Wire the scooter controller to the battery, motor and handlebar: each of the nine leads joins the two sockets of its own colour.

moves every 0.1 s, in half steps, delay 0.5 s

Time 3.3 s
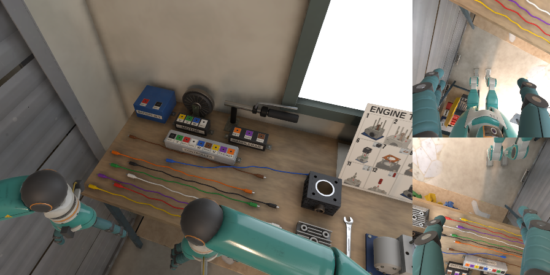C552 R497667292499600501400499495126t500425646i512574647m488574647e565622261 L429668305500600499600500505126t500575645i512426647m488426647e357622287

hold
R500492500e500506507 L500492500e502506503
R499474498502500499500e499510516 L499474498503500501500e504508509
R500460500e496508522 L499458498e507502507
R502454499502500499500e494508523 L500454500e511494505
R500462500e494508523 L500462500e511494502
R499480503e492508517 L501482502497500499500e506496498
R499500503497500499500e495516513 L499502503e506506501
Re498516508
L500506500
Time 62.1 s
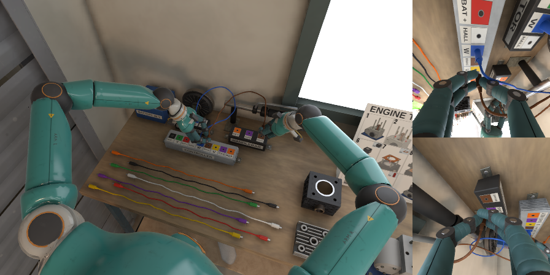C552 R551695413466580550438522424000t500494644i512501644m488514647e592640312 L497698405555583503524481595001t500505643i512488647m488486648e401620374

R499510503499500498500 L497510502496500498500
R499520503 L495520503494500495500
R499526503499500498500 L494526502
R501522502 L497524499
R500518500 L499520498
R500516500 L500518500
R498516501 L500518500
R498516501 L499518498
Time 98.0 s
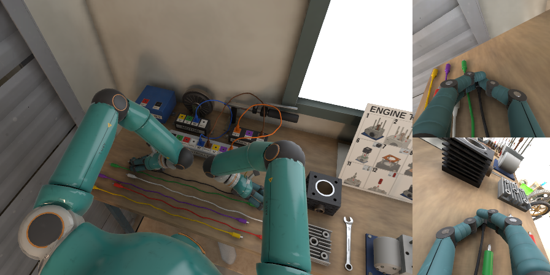C552 R550719350582549470493456410000t500496642i512500643m488515647e545635339 L429719391417549526549543576000t500504641i512500643m488485647e435628377

R485420525520514530500t500506497e546432464 L504454524499486464500t500495498m500513495
R487424526520514530500 L505456525499488464500
R486426529520514530500 L507458527499488464500t500493497
R484426533520514530500t500508496e531456464 L506458530499488464500
R482428537519512528500 L504462531501488466500
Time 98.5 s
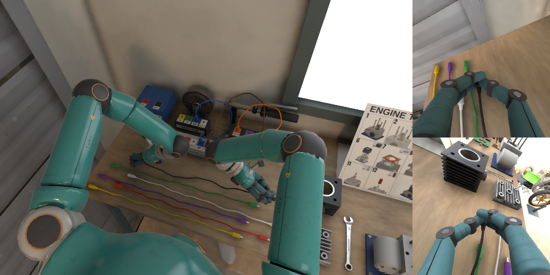C552 R547702353570566471493467406000t500495642i512501644m488515648e555616332 L431710392427566520551532580000t500504642i512499643m488485647e419617376

R480430538521512527500 L505462533501486466500
R478432539522514529500 L505462535499486464500
R476436543520514530500 L504464534499488464500
R473440545520512530500e510486486 L504466534501488466500
R470444548521512527500e504484488 L505466535502488464500
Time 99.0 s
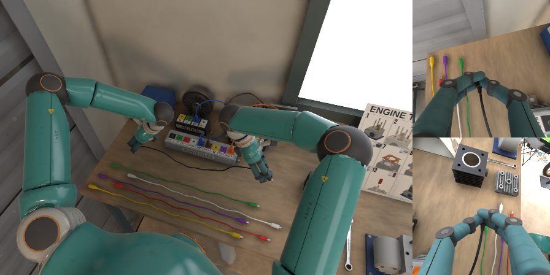C552 R542682362545587480487484402000t500494643i512501644m488514648e565603322 L433699400452587512549516585000t500505642i512499644m488485647e399610370

R464448549521512527500 L504468538501486463500
R459454550520512530500 L504470538499486464500
R456462552520514530500 L503472537499488464500
R453466555522514529500 L504472538499488464500
R446476552522512529500e493502505 L503472539499488464500
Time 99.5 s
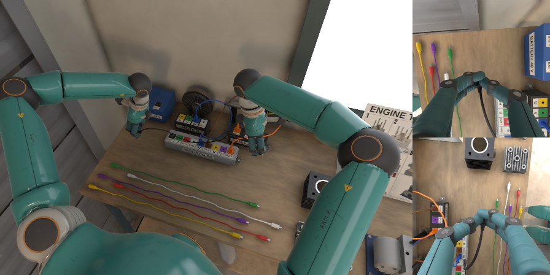C552 R535663374518598495477499403000t500494643i512501644m488514648e569598316 L436689409482598508541501591000t500505642i512499644m488485647e385609364

R442484550522512529500 L504472541502488464500
R439494549522514529500t500510495i500495498m500484494 L504474541502488464500
R435502547522514529500t500509496i500497498m500486494 L504474541499488464500
R433514544520512530500t500511494i500494497m500483493e498516511 L504478541499488464500
R431522540521510527500t500514493i500492496m500481492 L505478543502488467500
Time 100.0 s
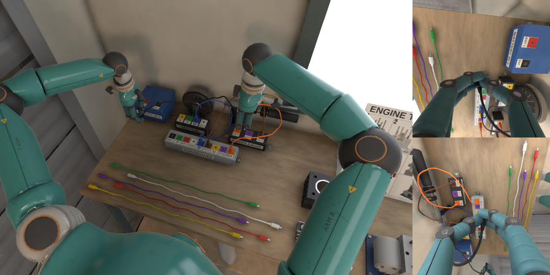C552 R522652388492599514464510407000t500494643i512501644m488514648e568599317 L438680419515599507527489596000t500505642i512499644m488485647e378612361

R423534541514508517500t500516491i500490495m500479491 L508478550501492480500
R415544542t500519489i500489494m500477489 L510478556
R414552540t500513493i500493497m500481492e426526544 L511486563
R416560533t500507497i500498499m500485494e422528539 L510498561500500500500e564506541
R419566527t500510495i500496498m500483493e427534535 L509518552
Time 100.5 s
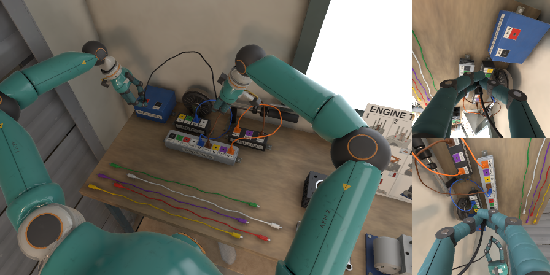C552 R504651402470589535450516415000t500495643i512501644m488514648e567603321 L440673431545588510511483598000t500505643i512499644m488485647e375616361

R424572521t500509495m500484493e431540530 L508534543e530510516
R434584517t500511494i500495497m500483493e464524515 L504556527t500491496i500505498m500514495e526534521
R441586514t500508496i500497498m500485494e445552523 L501558516t500492497i500504499m500513496
R454580510t500509496i500496498m500484494e455552519 L501558509
R470586502t500512494i500494497m500482493 L501558502t500492496
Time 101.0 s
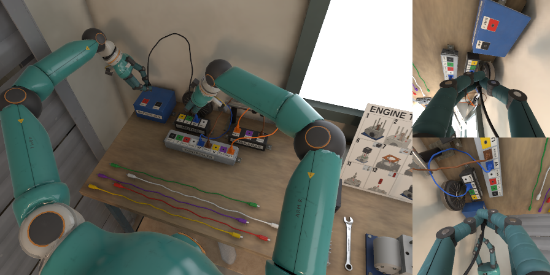C552 R481665412466586539447517417000t500495643i512501644m488515648e548611333 L443669446551586511508483598000t500505643i512499644m488485647e389619370

R484560501t500515492i500491496m500480491 L500538500t500491496i500505498m500514495
R492546498t500510495i500496498m500484493 L500526500
R496526498t500508496i500497499m500485494 L500516500
hold
hold
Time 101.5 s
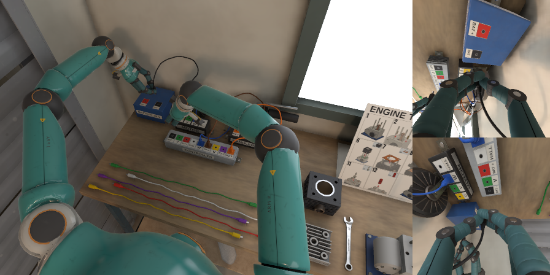C552 R466688416466586539447517417000t500495643i512501644m488515648e535624338 L444685452550586511508483598000t500505643i512498644m488485648e393628374

hold
hold
hold
hold
hold
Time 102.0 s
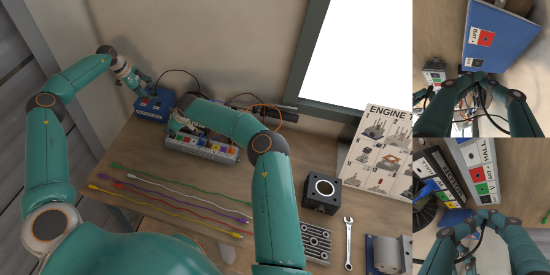C552 R464696415466585539447517417000t500495643i512501644m488515648e533627339 L444689452550586511508482598000t500505643i512499644m488485648e393629374

hold
hold
hold
hold
R503512501498500501500 L501510504496500498500
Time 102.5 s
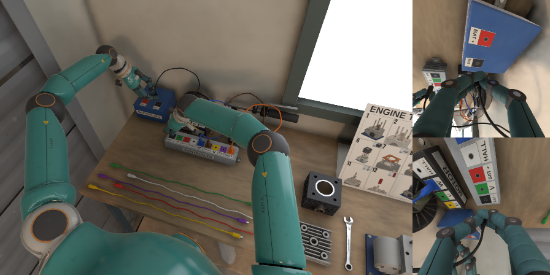C552 R464696415466585539447517417000t500495643i512501644m488515648e534627339 L444689452550586511508482598000t500505643i512499644m488485648e393629374

R504524502495500503500 L500520507492498496500
R502528503 L502526506493498497500
R499524503 L499520503497500499500
R498518501 L500518500
R500516500 L500514500
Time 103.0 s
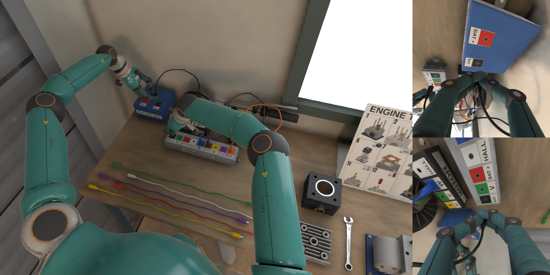C552 R464696415466585539447517417000t500495643i512501644m488515648e534628339 L444689452550586511508483598000t500505643i512499644m488485648e394630374

R502516499 L500516500
R502516499 L500516500
R500512500 L500512500
R500510500498500501500t500511494i500494497m500483493 Lt500488494i500507497m500517494
R501508502t500514493i500492496m500481492 Lt500485492i500509495m500519492
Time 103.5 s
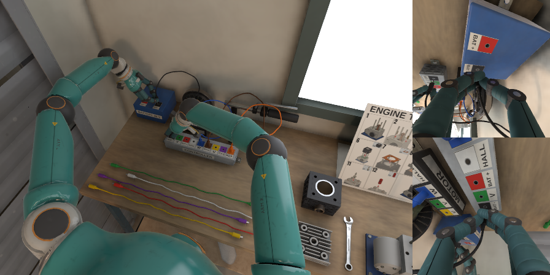C552 R464702416465586537447514417000t500495643i512501644m488515648e533633340 L444695453552585508507487599000t500505643i512499644m488485648e397634376

Rt500516491i500490495m500479491 Lt500483490i500511494m500521491
Rt500518489i500489493m500476489 Lt500481489i500513493m500523490
Rt500521486i500486491m500473487 L500510500t500478486i500516491m500526488
R501514502 L499514503m500527487
R501518502t500521487e493502500 L498520504
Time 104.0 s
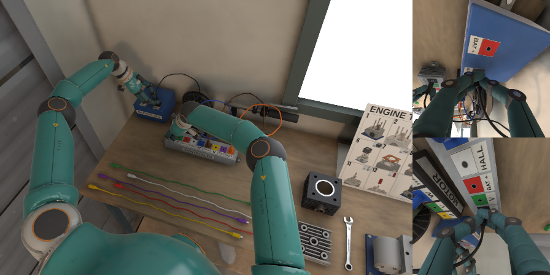C552 R464704416464585537446514417000t500495643i512501644m488515648e534634340 L444696453552585508507486599000t500505643i512499644m488485648e397635376

R504518502i500487493m500472487 L497520502
L497518502
hold
hold
hold
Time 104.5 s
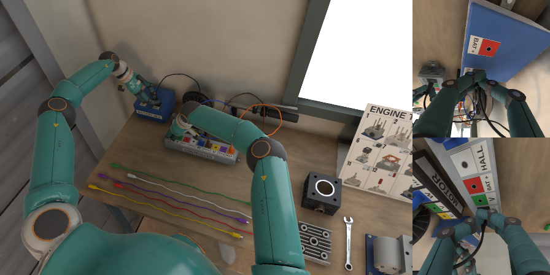C552 R464704416463585537446513417000t500497641i512499643m488515648e533634340 L444697453552585508507486599000t500503642i512501644m488485648e398636376

R502510503t500510495i500493497m500485495 L498510504t500489494i500507496m500514495
R502504503t500501500i500499500m500499500 L498506504t500500501i500501500m500501500
R502502503t500499500i500501500m500501500 L499504503t500501500i500499500m500499500
R501502502501500497500t500498499i500502499m500502499 L498502501t500502500i500498500m500498500
R499494498503500493500t500497499i500503499m500503499 L500492500505500504500t500503499i500497499m500497499
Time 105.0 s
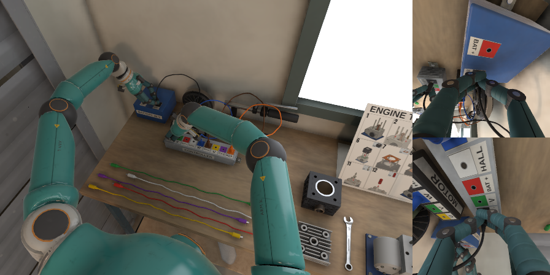C552 R464705416463585538446513417000t500497641i512499643m488515648e533634340 L444697453553585508507486599000t500503642i512501644m488485648e398636376

R496484498505500489500t500494501i500510501m500504499 L502484496509500506500t500507501i500490501m500496499
R493478497505500489500t500492503i500512503m500502499 L503478491511500505500t500509502i500488502m500498499
R494482495506500491500t500492503i500512503m500499499 L502482492511500505500t500508502i500489502m500501499
R496490498t500494502m500497499 L502490496t500506502i500493501m500503499
Rt500496501i500505501 Li500496501
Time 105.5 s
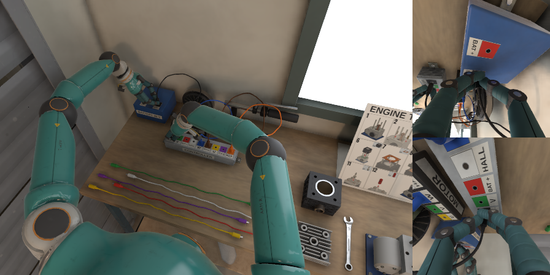C552 R464704416465586538447515417000t500494641i512501643m488518648e533633340 L444697453551586509507485599000t500506642i512498644m488482648e396635376

Rt500497501 Lm500502500
Lt500502501
Rm500499500 Li500499500m500501500
hold
R499502498
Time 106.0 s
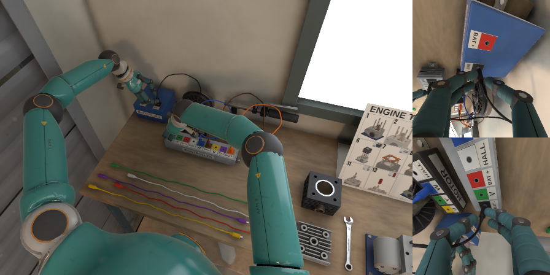C552 R463700415471586541448521417015t500485645i512515646m488518647e530628339 L444693452548586515508479597015t500516645i512485646m488482647e392630373

R499502498499500498500
hold
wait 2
R500502500t500504500i500496500m500495500 Lt500495500i500504500m500506500
R501502502501500502500 L499502503501500502500
Rt500505500i500496500m500495500 Lt500494500i500504500
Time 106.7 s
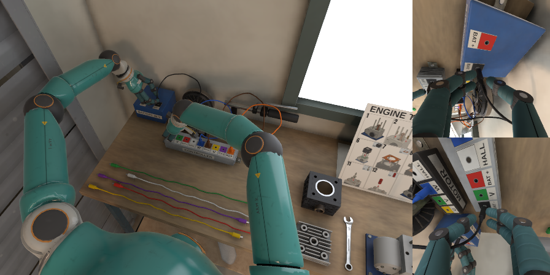C552 R463701415471587541448521417016t500483645i512516646m488517647e530628339 L444693452548586515508479597017t500518646i512484646m488483647e392630373

Rt500504500i500496500m500495500 L501500502t500495500i500505500m500506500
Rt500504500i500496500m500495500 Lt500495500m500506500
Rt500504500i500496500m500495500 Lt500495500i500505500m500506500
R497502499t500504500i500496500m500494500 L499502498t500495500i500505500m500503500
R496504498t500500501i500496500m500499499 L498504497t500500499i500505500m500501499
R498508497t500499500i500496500m500500499 L498508497t500494498i500503499m500506498
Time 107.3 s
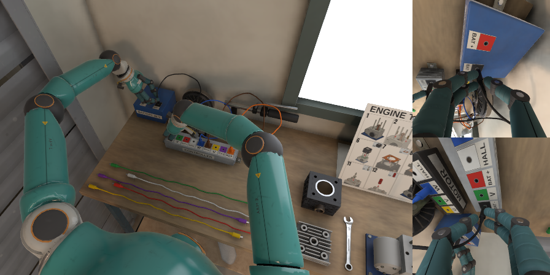C552 R463701415470586541448521417007t500488645i512512646m488511647e530629339 L444693452548587515508479597006t500512646i512488646m488489647e392630373

R499512498t500510496i500495498m500492497 L499512498t500485492i500509495m500514494
R500516500t500518491i500490495m500486494 L500514500t500477487i500514492m500520491
R500518500t500513494i500495497m500489496 L498520501t500475485i500514492m500522489
R502524499t500508497i500499500m500491497 L498526501t500477487
R503530501t500504498i500503501m500493498 L497530502t500479488
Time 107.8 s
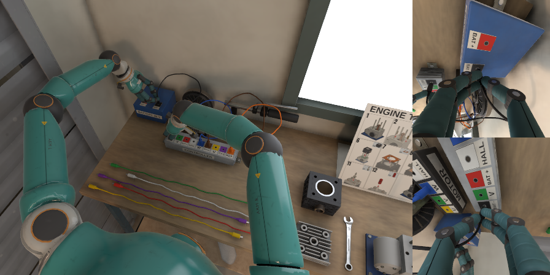C552 R463701415470586541448522417001t500489646i512506646m488508647e530629339 L444694452548586515508478597000t500509646i512495646m488492647e391630373

R503536501 L494536502
R500538500 L494542502
R500536500
hold
hold
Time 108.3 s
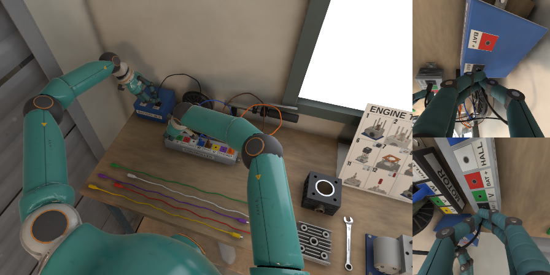C552 R463702415470585542448522418000t500492645i512502645m488508647e530630339 L445694451549586516507477597000t500504644i512499643m488492647e391631373

hold
R499518503t500503499m500497499 L497520502t500482490i500508496m500520491
R499508503t500499500m500499500 L497508502t500494496i500499500m500509495
R499504503496500498500t500498500i500502500m500502500 L499504503t500508501i500488503m500496499
Rt500497500i500503500m500503500 L499504503t500513502i500485503m500492499
R499500503t500496500i500505500m500505500e492494498 L500500500t500514502m500491500
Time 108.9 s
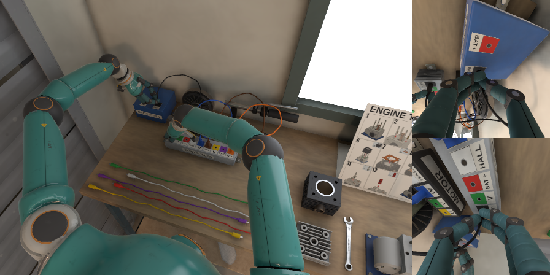C552 R463703415469585543448522418000t500491645i512504645m488507647e531631339 L444695451550585516507477597000t500504644i512500643m488492647e391632373

R498498501t500493501i500508501m500509501 L500496500t500511501m500491500
R498494501t500492501i500508501m500510501 L500494500t500504500m500496500
R500494500t500497501i500507501m500506500 L500496500t500499500m500499500
Rm500502500 Lt500498500m500501500
Rt500501500i500503501
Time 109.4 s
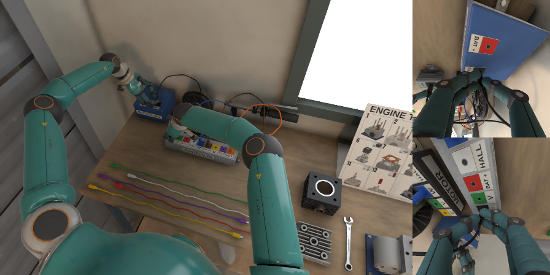C552 R463703415470586541448521417003t500488644i512507645m488509646e530630339 L444695452548587515508479597011t500515645i512487646m488486646e391631373

R500500500
hold
hold
hold
R505484494t500498500i500502500m500501500 L496488498t500502500i500498500m500499500
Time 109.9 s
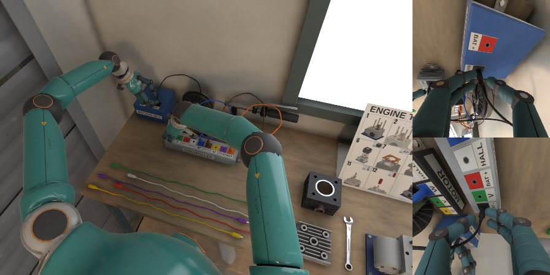C552 R463702415470586541448521417017t500483645i512516646m488517647e530629339 L444694452548587515508479597017t500518645i512484646m488483646e391630373

R514466488 L488472494
R524450479497498495500 L482458488499502506500
R534448472489496488500 L478456481499506516500e495460489
R542448466484492480500e514456488 L474456472500508524500
R549452462479488476500e505460489 L471462464498510533500
R553458456476488473500 L471468457498512536500
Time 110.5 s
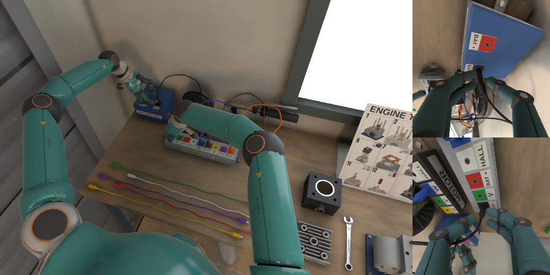C552 R464698414470586541448521417019t500482645i512517647m488517647e532625339 L443691451548587515508479597019t500519645i512483646m488483646e390628372

R556470454476488473500 L472480452498512536500
R558478453478488471500 L469488448498512536500
R559482452478488471500 L470492446498512536500
R561488451475488471500e502480492 L473498443496512537500e492486491
R561492451475488471500e500480493 L474504445496512537500e493482486
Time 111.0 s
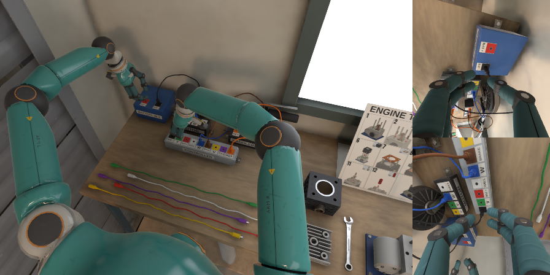C552 R476685404485595526458517411020t500481645i512518647m488518647e536614336 L435680443527595512520482596020t500520645i512482647m488482646e388616368

R561498451478488471500e503486493 L474510445498512536500e496478488
R560502449478488471500e505488494 L475512442498512536500
R560508449477488470500 L478518443499512537500
R560512449477488470500 L479520444499512537500
R560518449478488471500 L480526446498512536500
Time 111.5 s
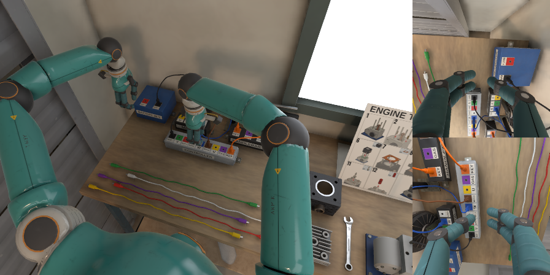C552 R493681390509600504472506404020t500481645i512518647m488518647e538609333 L426679428495599509536493593020t500520645i512482647m488482646e384609364

R557520449476488473500e503502501 L480528446498512536500
R557526449476488473500e498502501 L481532448498512536500
R555530450478488471500 L479536449496512537500
R555534453477488470500 L482540452496510537500e526518523
R550540453477490470500 L484544455498510536500
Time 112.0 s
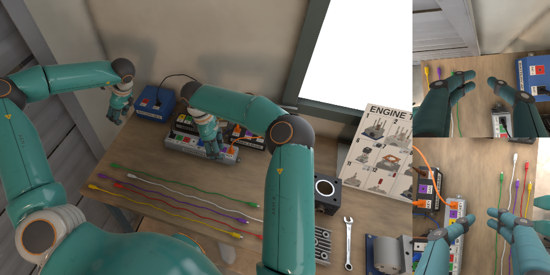C552 R510683375536592487484492402020t500481645i512518647m488518647e541607332 L419683413463592511546507588020t500520645i512482647m488482646e384606362

R547546455478488471500 L483548458498512536500
R545552457479488473500 L484552460498512536500
R539554466480490475500e478546518 L489550466498510533500
R532554473481490476500e473548516 L493548476499510530500
R522548480484492480500 L493542483500508524500
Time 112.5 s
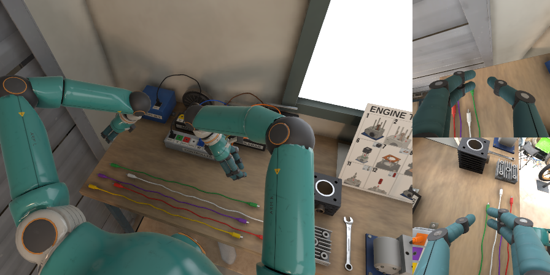C552 R526691361561575474490474404020t500481645i512518647m488518647e540610334 L413692399436575516550525583020t500520645i512482647m488482646e391609367

R514536485488494486500 L495532489500506517500
R507522493494496492500 L498520494500504510500
R502508499
hold
hold
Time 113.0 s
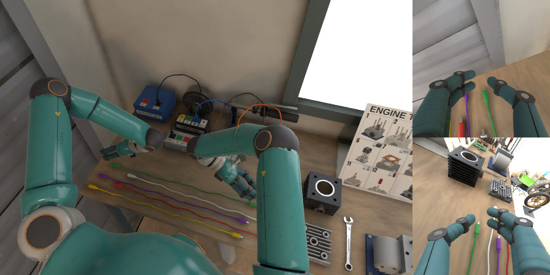C552 R536704352578553469492459409020t500481645i512518647m488518647e535622338 L409705391419554523549541577020t500520645i512482647m488482646e405618375

hold
hold
hold
R501498502 L500498500
hold
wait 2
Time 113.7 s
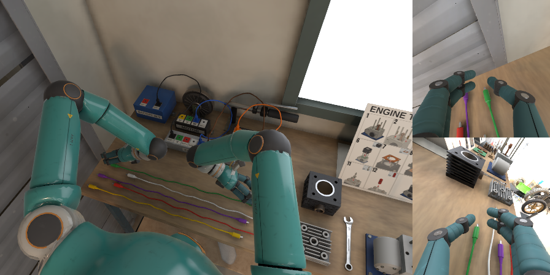C552 R537707351581550469492457410020t500481645i512518647m488518647e534626339 L409707391417550524548543576020t500520645i512482647m488482646e408621376

R492512496t500502499i500498499m500498499 L504512495500498500500t500498500i500501500m500501500
R484524494500498500500t500506498i500495498m500494498 L510524490t500492497i500506498m500506498
R484532494498496501500t500502499i500498499m500498499 L512532489498498501500t500498499i500502499m500502499
R488536496498496501500t500506498i500495499m500495499 L510536490t500492497i500507498m500506498
R493536497t500510496i500492497m500492497e483528504 L507536493500498500500t500500501i500500501m500500501
R496534498500498500500t500511496i500492497e487522502 L502532496t500495499i500504499m500504499
R497526499t500495503i500504502m500504502 L502528499t500505502i500497501m500497501
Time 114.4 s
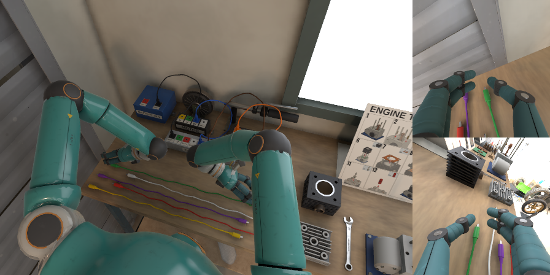C552 R536709351581550469492457410018t500482645i512517646m488517646e533628339 L409709390417550524548543577019t500519645i512482646m488483646e410622376

R500520500i500507503 L500522500t500504502i500497501m500497501
R500516500t500488505m500507503 Lt500505502
Rt500490503m500505501 Lt500507503
Rt500488504m500502500 Lt500508503
Rt500487505m500500499 Lt500509503
